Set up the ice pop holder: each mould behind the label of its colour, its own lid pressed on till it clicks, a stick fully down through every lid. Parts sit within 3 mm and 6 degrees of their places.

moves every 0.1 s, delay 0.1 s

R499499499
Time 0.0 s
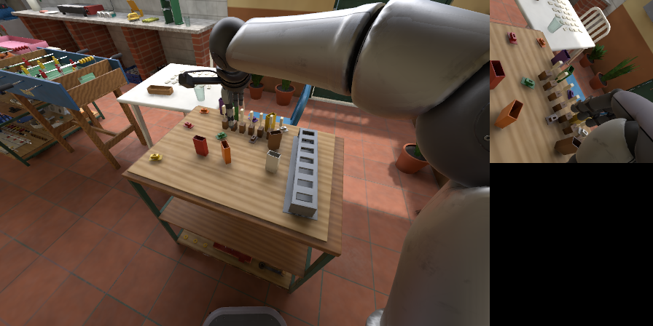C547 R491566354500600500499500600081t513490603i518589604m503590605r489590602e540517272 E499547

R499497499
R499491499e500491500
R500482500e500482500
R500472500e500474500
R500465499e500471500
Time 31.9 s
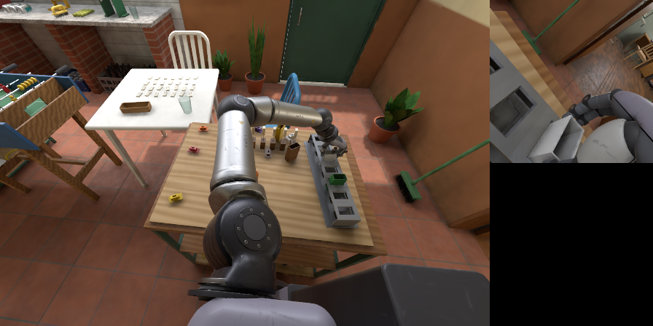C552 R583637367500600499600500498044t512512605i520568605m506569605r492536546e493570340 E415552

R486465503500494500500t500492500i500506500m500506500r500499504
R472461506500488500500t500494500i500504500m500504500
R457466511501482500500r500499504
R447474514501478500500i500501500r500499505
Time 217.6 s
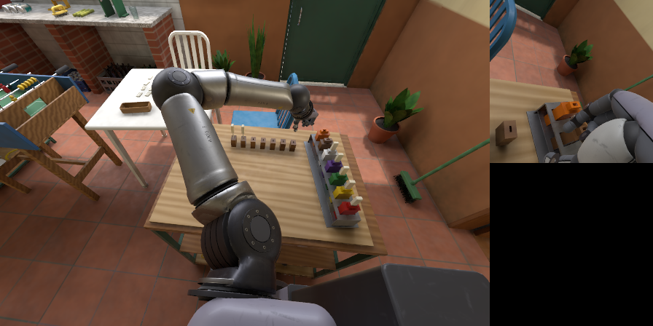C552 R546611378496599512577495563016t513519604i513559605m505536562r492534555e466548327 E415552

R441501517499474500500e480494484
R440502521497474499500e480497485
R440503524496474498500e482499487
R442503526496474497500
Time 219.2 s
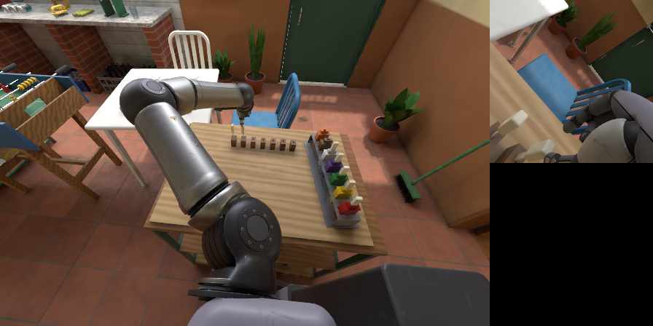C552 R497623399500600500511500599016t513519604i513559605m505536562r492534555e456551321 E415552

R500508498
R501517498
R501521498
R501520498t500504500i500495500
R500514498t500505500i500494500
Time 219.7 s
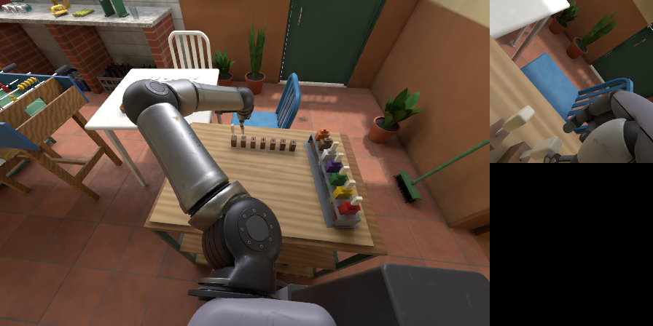C552 R498627399500600500511500599016t513519604i513559606m505536562r492534555e457552322 E415552

R500509499i500494500
Rt500504500i501494500
R500502499t500503500i501494500
Rt500499500i500498499
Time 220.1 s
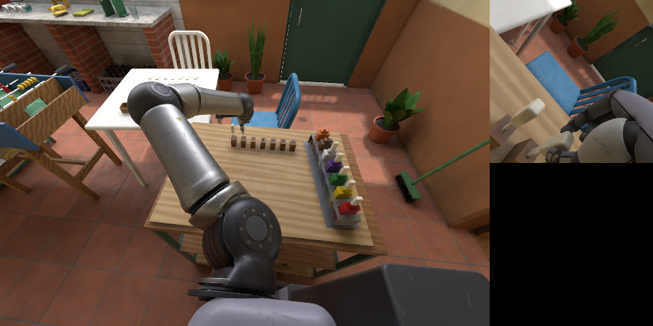C552 R498631399500600500511500599008t513524604i513552606m505536562r492534555e457553323 E415552

Rt500505498i500493497m500500499
Rt501513496i502488495m500500497r500500498
R500497499t502518494i503485494
R500487499m500500497r500500497
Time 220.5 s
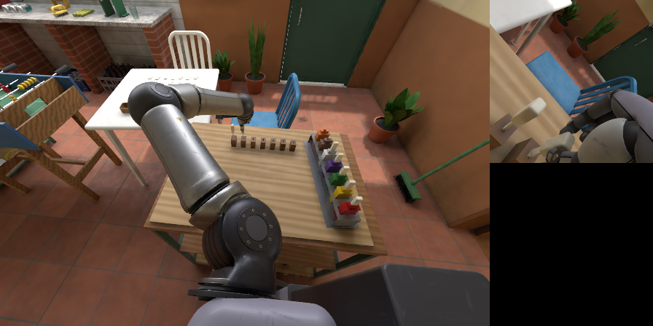C552 R498631399500600500511500599007t513524604i513550605m505537560r492534554e457553323 E415552

R500473499m500500497
R503456498500502500500t502516495r500500498e495486490
R509445497500505500500m500500497r500500498e494485488
R522447495500511499500
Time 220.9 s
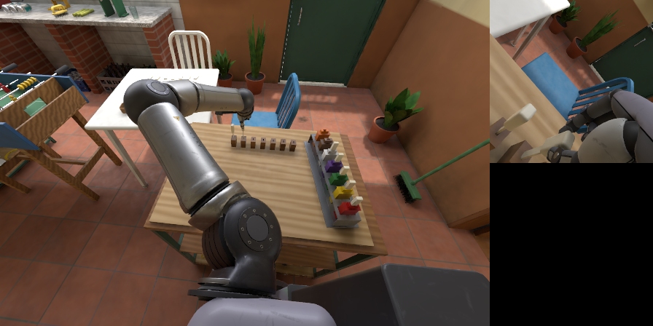C552 R498623399500600500512500599006t513525604i514550605m505537557r492534551e456550320 E415552

R536455494501517498500m500500498r500500498
R542468495502521497500m500500498r500500498
R542477496502524496500
R539483498502525495500
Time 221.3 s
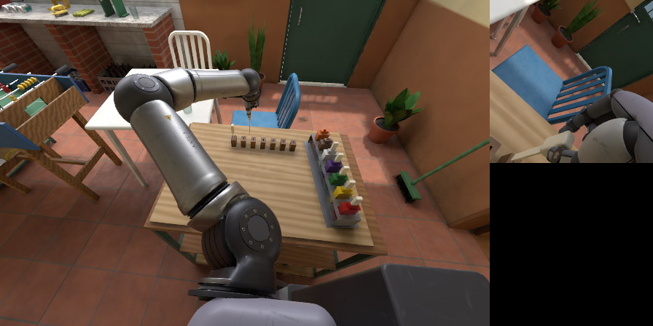C552 R508609398502600501528498596006t513525604i514550605m505537554r492534549e456548320 E415552

R537486498502525495500m500501499r500501499
R537488499502525494500
R537489499502525494500e503526513
R537490500501525494500r500501499
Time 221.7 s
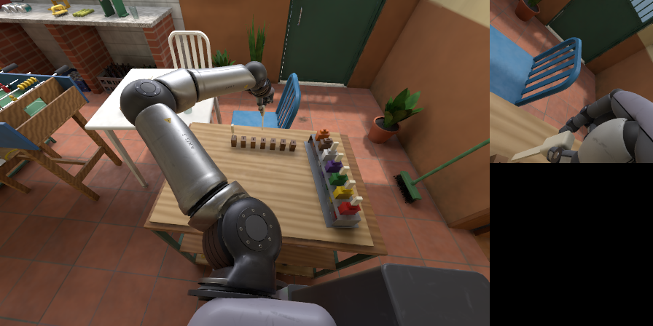C552 R520605397507600502553495585006t513525604i514550605m505538553r492535548e456554322 E415552

R537490499501525495500
R539491498500526495500
R541490496500526496500
R543490494500526497500
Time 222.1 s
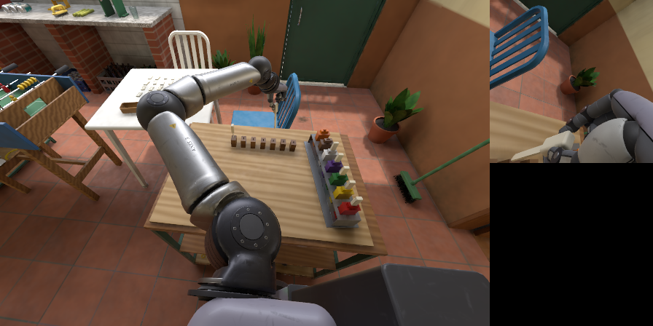C552 R532603397513599499573491567006t513525604i514550605m505538553r492536547e460561327 E415552

R545490492500526498500
R549489489501526500500
R553488485502525502500e538510520
R558487479503525504500t503516495
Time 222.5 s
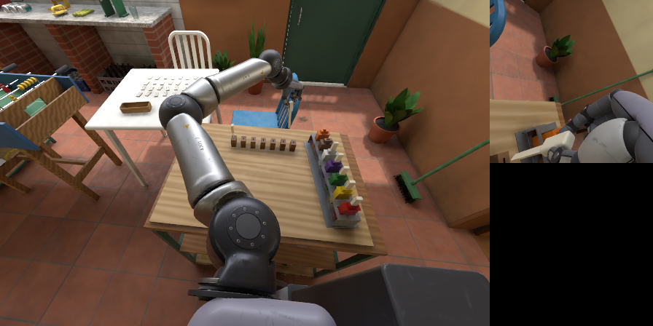C552 R546600395514599496589490545006t513525604i514550605m505538553r492536547e469565333 E415552

R561488474504524506500
R563489471505524508500
R563492470506523508500
R561498472506520507500
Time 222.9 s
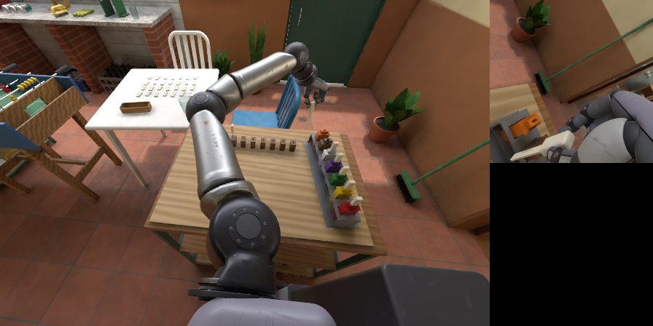C552 R565596388506600497598495519006t514525604i514550605m505538553r492536547e483566338 E415552

R555505477505516505500
R541512484503512503500
R527516490502508501500
R513513495
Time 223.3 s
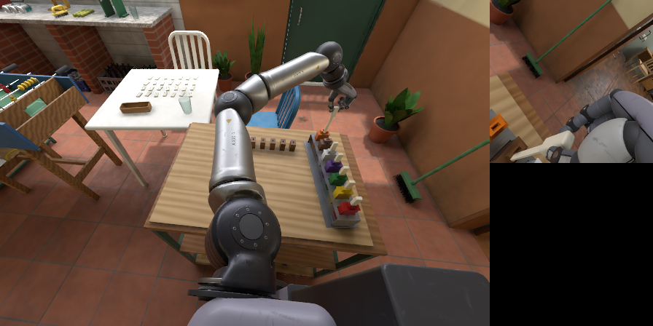C552 R581598381500600501600500502006t514525604i514550605m505538553r492536547e495568340 E415552

R505508497
hold
hold
hold
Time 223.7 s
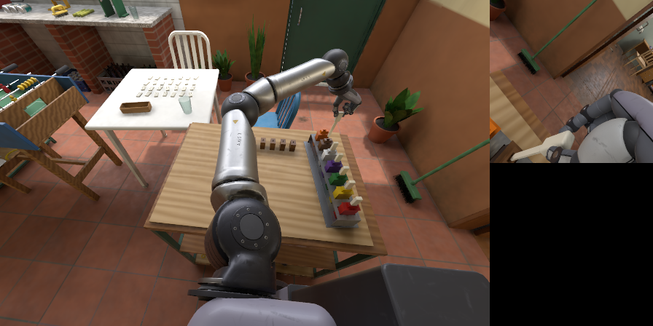C552 R583601381500600502600500499006t514525604i514550605m505538553r492536547e496569340 E415552

hold
R499501499499502499500
R499503499498503499500
R499506499498503499500
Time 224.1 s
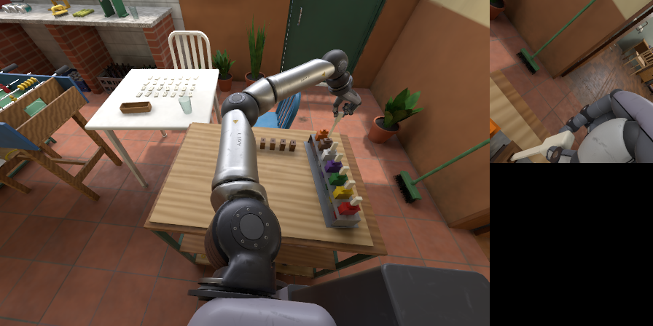C552 R583602381501600501600499498006t514525604i514550605m505538553r492536547e496569340 E415552

R499507499
R499509499
R499511499
R499514499
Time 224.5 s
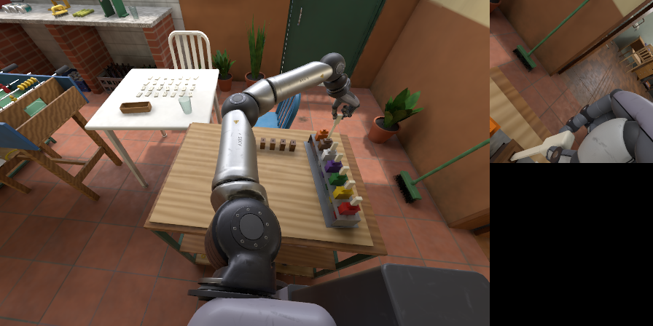C552 R584604381501600500600499496006t514525604i514550605m505538553r492536547e496569340 E415552

R499517499
R499524499
R499529499
R499533499
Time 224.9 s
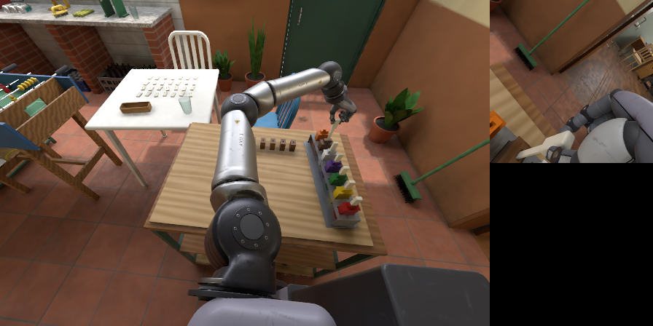C552 R584611381501600500600499496006t514525604i514550605m505538553r492536547e496569340 E415552

R499534498
R499529498
R499523498
R499516499
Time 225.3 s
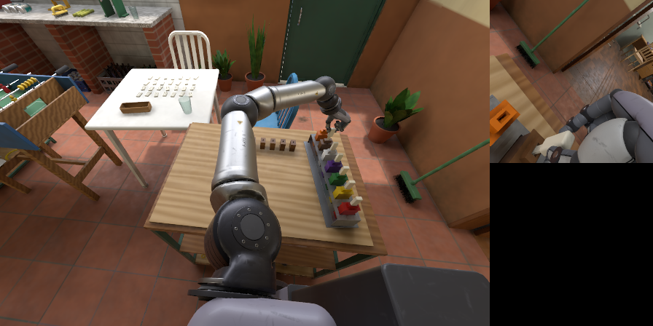C552 R584621380501600500600499496006t514525604i514550605m505538553r492536547e496570340 E415552

R499510499t503516495i501486495
R499505499
R499502499
hold
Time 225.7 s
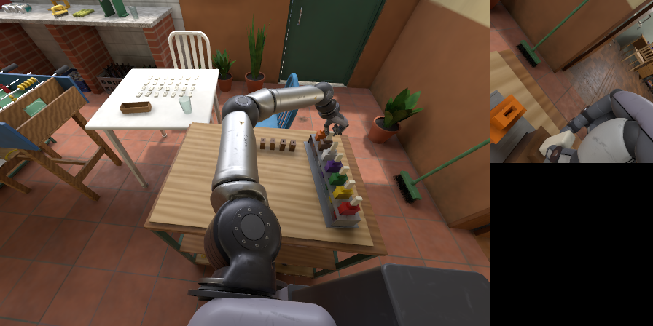C552 R584624380501600500600499496006t515526604i513551605m505538553r492536547e496571340 E415552

hold
Rt502511496i502489496
R499499499t500504499i500496499
Rt500499500i500501500
R499496499t500498500i500502500
R498486499t500497500i500503500
R495474500500499500500t500496500i500504500
R480466503501493500500t499496500i499506500m500498503r500499504
